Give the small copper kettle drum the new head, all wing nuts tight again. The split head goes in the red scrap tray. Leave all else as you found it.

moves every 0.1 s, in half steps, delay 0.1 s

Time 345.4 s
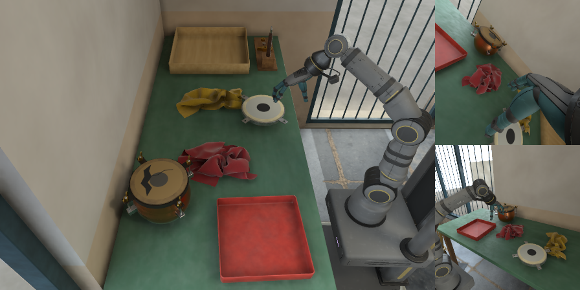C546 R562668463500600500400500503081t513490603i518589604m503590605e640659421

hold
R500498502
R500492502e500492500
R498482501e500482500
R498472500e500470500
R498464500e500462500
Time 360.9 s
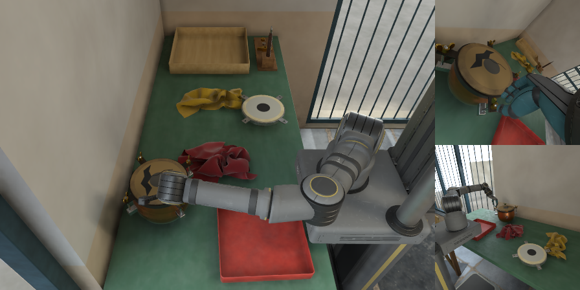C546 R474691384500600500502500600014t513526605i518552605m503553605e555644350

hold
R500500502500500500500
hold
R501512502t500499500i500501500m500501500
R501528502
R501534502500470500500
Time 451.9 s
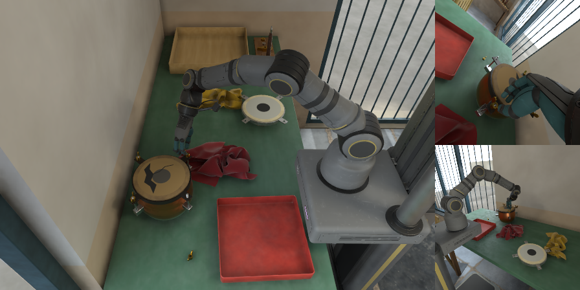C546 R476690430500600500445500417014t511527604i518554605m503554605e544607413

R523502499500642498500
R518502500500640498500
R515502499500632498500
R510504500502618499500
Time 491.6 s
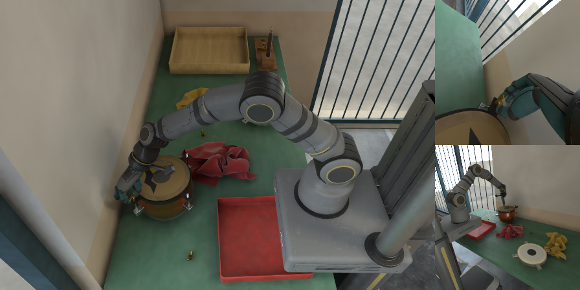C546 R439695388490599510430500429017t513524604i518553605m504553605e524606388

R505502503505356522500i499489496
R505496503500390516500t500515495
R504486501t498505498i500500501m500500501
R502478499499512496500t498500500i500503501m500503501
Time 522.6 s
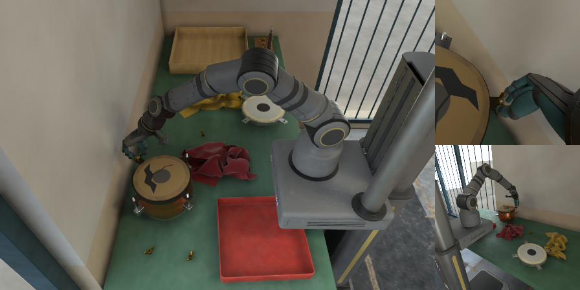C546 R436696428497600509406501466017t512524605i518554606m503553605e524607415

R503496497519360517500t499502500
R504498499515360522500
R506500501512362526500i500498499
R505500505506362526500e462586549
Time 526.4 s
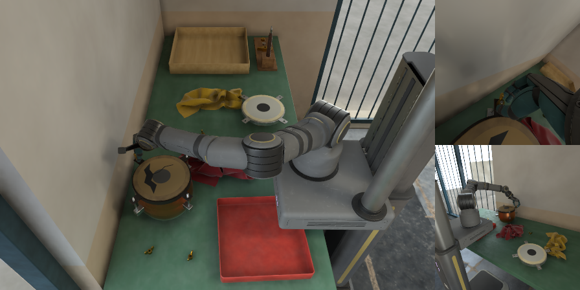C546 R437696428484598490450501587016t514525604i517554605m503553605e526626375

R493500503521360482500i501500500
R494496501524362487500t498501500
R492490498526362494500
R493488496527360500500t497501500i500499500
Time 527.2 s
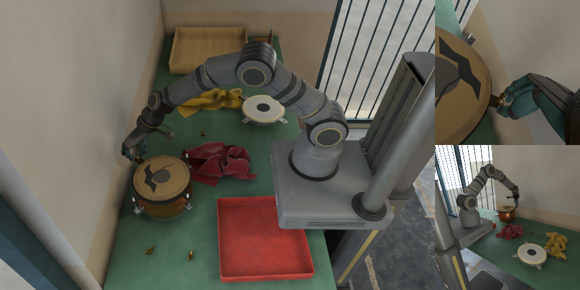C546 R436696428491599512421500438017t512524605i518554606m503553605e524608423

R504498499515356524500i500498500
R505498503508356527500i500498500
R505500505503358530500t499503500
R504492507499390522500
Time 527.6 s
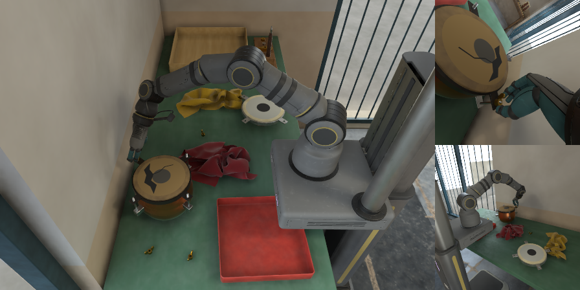C546 R436695427468595501498500400017t513524605i518553606m503553605e518620432

R503482505
R502474500499512496500i500500499
R499474498500578484500t499502499e529422472
R503480497496622474500t499502499e546394455
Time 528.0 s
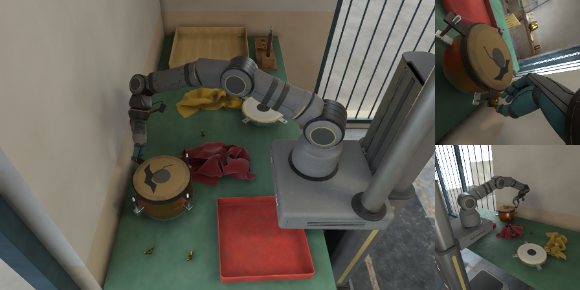C546 R436692427466594497506499400014t512526605i518552605m503553605e518621433

R511488496492640471500t500499499i500501500
R518494500488644473500t501498500
R520498501483642475500
R518500502477642482500
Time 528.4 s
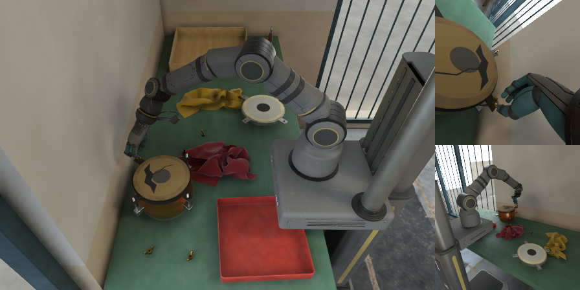C546 R439691427488599512428500431015t513525604i518553605m503553605e527605423

R514500503474642488500
R511502505473644494500
R507502506472644497500
R503502505474644504500
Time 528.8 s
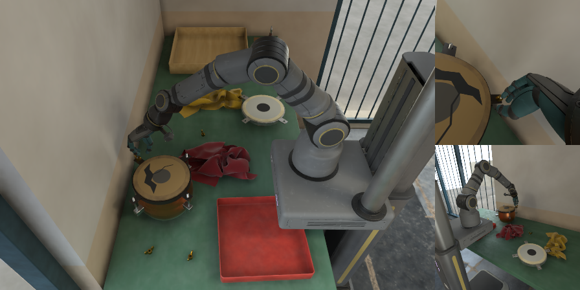C546 R442691428500600501400500501016t513525604i518553605m503553605e530601413

R497500503477644511500e493590303
R489494502481642518500
R482490498486642523500
R481494493492642525500
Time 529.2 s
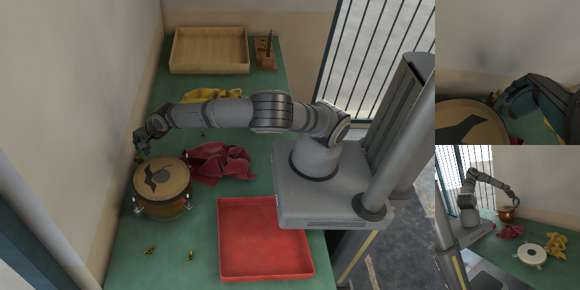C546 R441691428485598488446502584016t513525604i518553605m503553605e529619377

R481500492496642526500
R487516493499610520500
R494534499
R497536503501486496500e500514498
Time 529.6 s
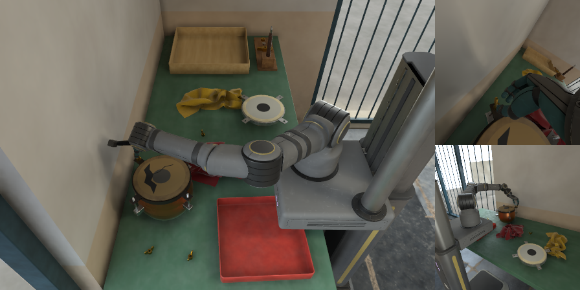C546 R438693427469595503512501599016t513525604i518553605m503553605e525641371

R496522507502422484500e513452499
R496506507506378477500e512398519
R496500507510360474500
R497500505516356477500
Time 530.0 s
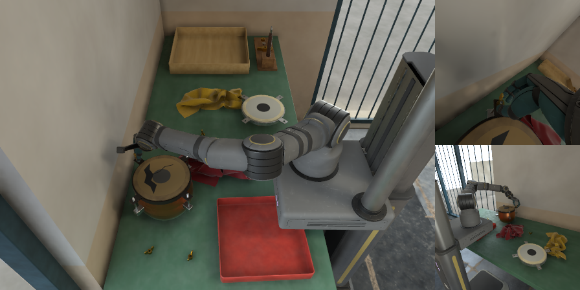C546 R437696428483598491454501589016t514525604i518554605m503553605e526628374

R495500503519356480500
R494496501524356487500t498501500
R492490498527358492500
R491486496527358500500t497501500i500499500e504464657
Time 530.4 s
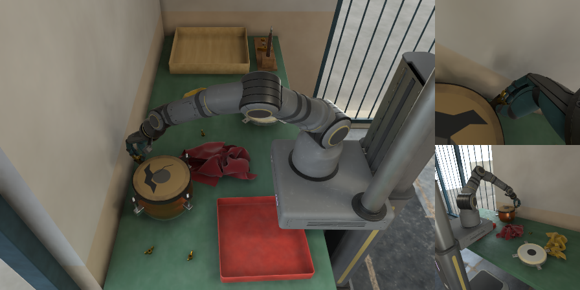C546 R438697428501600498403501523017t514524605i518554605m503553605e525607403

R493486494526356504500e501494628
R497490493524354510500e494514605
R499494496523354516500t499502499i500498500e488528587
R503496497518356521500
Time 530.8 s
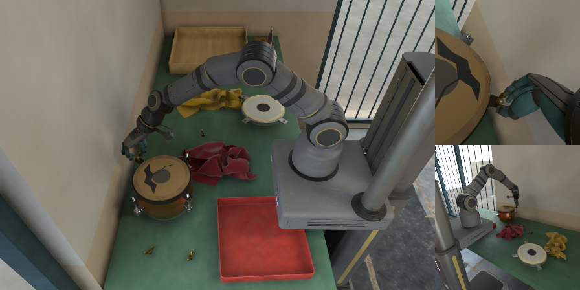C546 R437696428494599512414501449017t512524605i518555605m503553605e525606419

R504498499512356526500
R506498501508356527500t499503499
R505500505503356530500
R505500505501386523500i500499500
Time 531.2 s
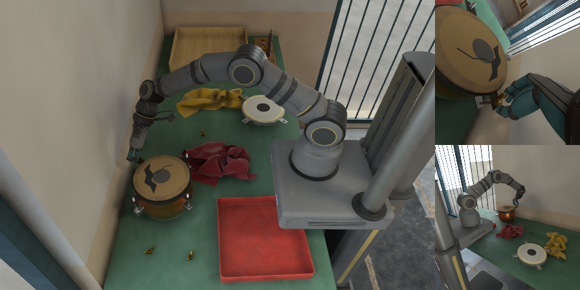C546 R436695427468595501495500400017t513524604i518553605m503553605e519620433

R505500505499432512500t499503500
R504500501499474504500
R502500500
hold
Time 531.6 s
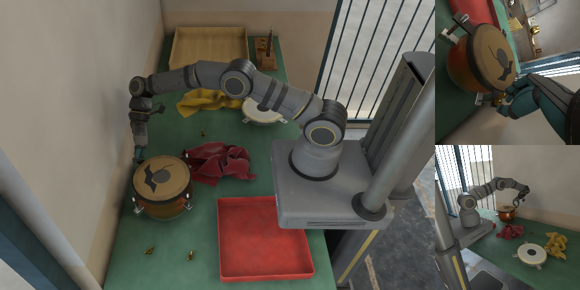C546 R437695427464593491525500403016t513525605i518553606m503553605e516628435

hold
R502498500i500500499
R500490500
R500480498500508498500
R497472497500550490500
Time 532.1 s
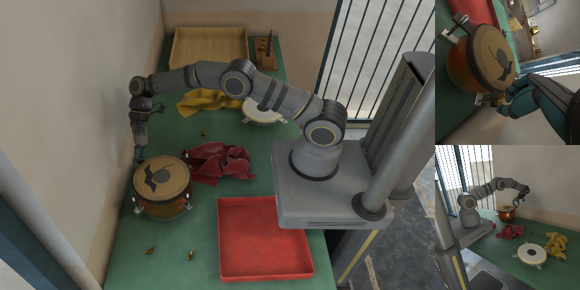C546 R437694427464593491524500403015t513526605i518554605m503553605e516627435

R497472495501596480500e538404468
R507480496496630472500e550388454
R517490496492640473500t500499500i500500501e553398443
R525496500485644476500t501498500
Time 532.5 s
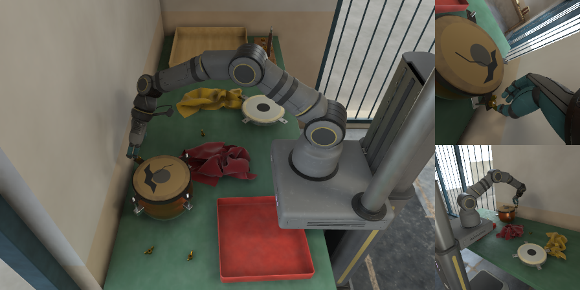C546 R438691427478597509458499409014t512527604i518553605m503553605e524610429

R524500502482644479500
R519500505477644482500
R516500504474642488500
R509502504472642496500
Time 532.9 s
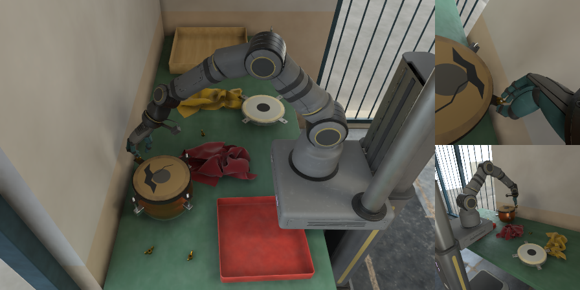C546 R442691427499600506403500475016t513525604i518554606m503553605e530600417

R505504503473642500500
R499502504474644506500
R493498503478644513500
R485492501483644521500
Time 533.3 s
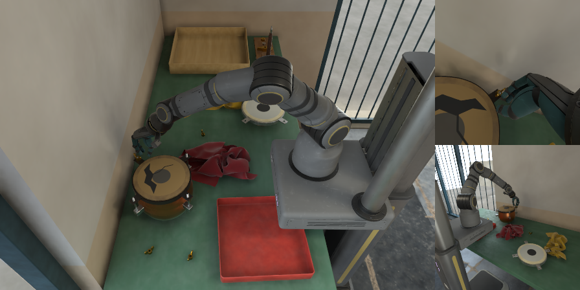C546 R443692428497600491413502550016t513525604i518553606m503553605e530603398

R480492497488642524500
R477494494494642525500
R477504493498636524500e467660465
R487522495502596517500
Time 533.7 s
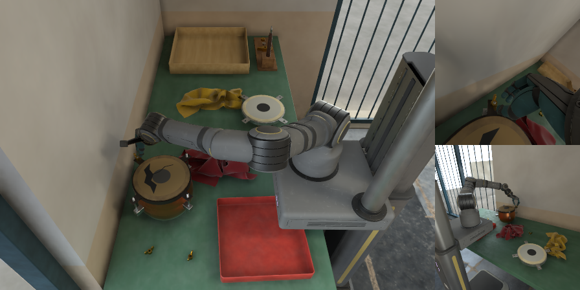C546 R439690427473596497492501600016t513525604i518553606m503553605e527635371

R494538499502540509500
R497532503501464494500
R496516507500406482500
R496502509506370475500
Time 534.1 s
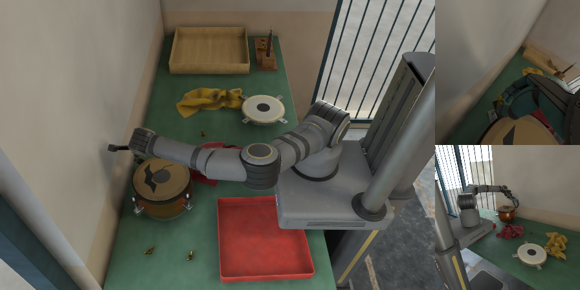C546 R437696427474596497489500599016t513525604i518554606m503553605e526638371

R496500507510358474500
R495502505518356477500
R494500501521356482500t499501500e494372663
R494494499525354489500i500499499
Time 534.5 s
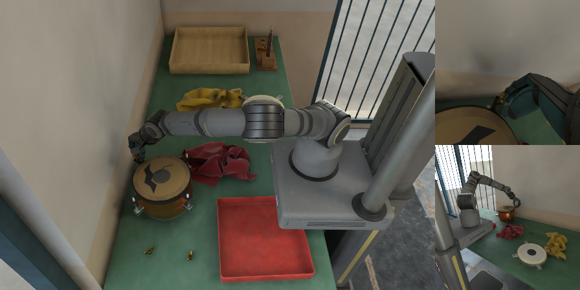C546 R437697428496600492417501556017t514524605i517554606m503553605e525613390

R493490496526354494500t498501500
R493488494527354500500t498501500
R495488495525354506500i501498499
R499492496523354514500
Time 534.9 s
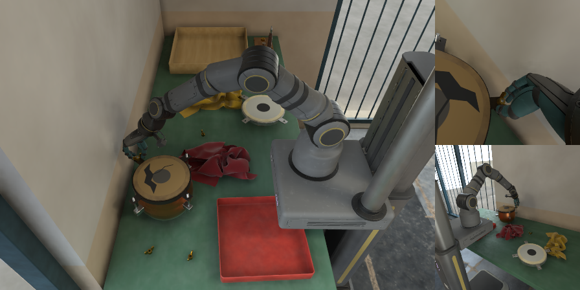C546 R437696428500600506402501482017t513524605i517555605m503553605e525606412

R501494496520354519500t499502499e487536581
R504498499517356523500i500498500
R504498499512356526500i500498500
R505500503506356526500i500498500
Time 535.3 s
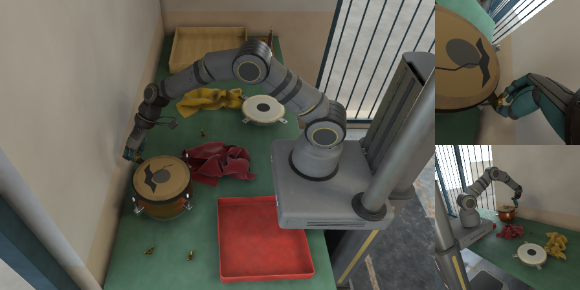C546 R436695427476597510461500408017t513524605i518554605m503553605e522613430

R505498505502362525500
R505492505500404518500i499500500
R503482503498460508500i500501500
R502474499498534491500
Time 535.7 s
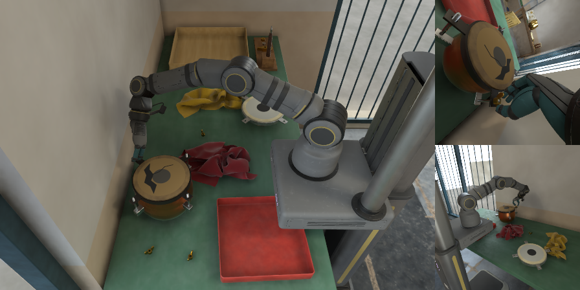C546 R436694427464593492522500402016t514525604i518553605m503553605e517626435

R501474496499592479500t498503499
R507482496496630472500t499501500e551388457
R517492498492642471500t501499500e552396445
R525498500486644474500e550414438
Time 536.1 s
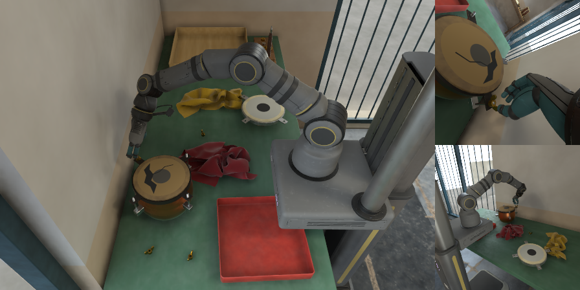C546 R438690427478597509458499409015t512526604i518554605m503553605e524610430

R524500502481644477500
R520500503477644484500
R516500504476642488500
R511502505475642494500
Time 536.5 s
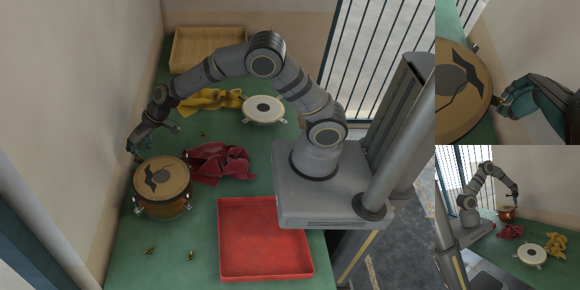C546 R442691427498600506403500475016t513525604i518554605m503553605e530600417

R505504505473642500500
R499502504473644508500
R493498503478644513500
R485492501483644519500
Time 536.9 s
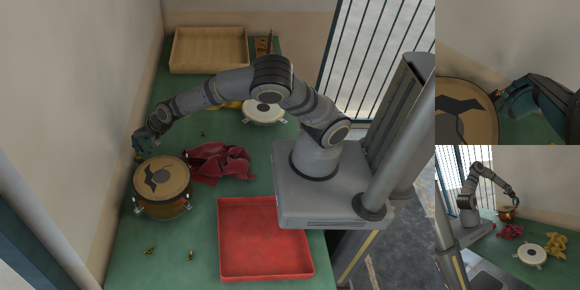C546 R443692428497600491413502550016t513525604i518554605m503553605e530602399

R478490497488642524500
R477494493494642527500
R480504491498636526500
R487522495502596517500e470612495
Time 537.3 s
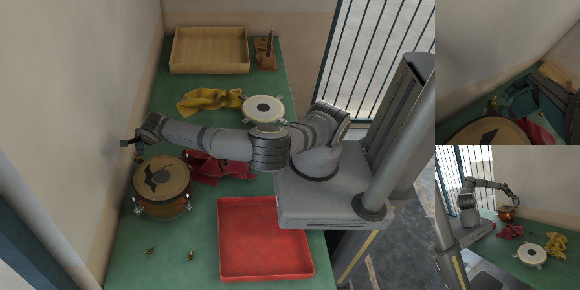C546 R439690427472596497492501600016t513525604i518554605m503553605e527634371

R494538501e480570506
R500534502
R500518502500502500500
R500504500
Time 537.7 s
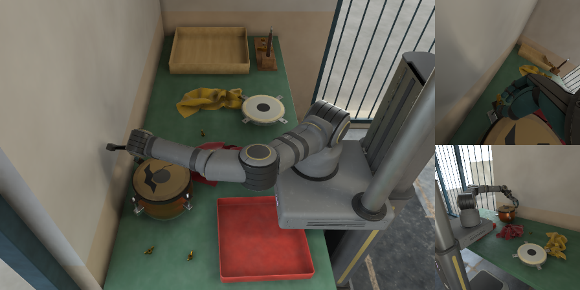C546 R438695427469595504514500599016t513525604i518554605m503553605e524643371

hold
hold
R499498504499474496500
R499498506500450490500
R499498506501432486500
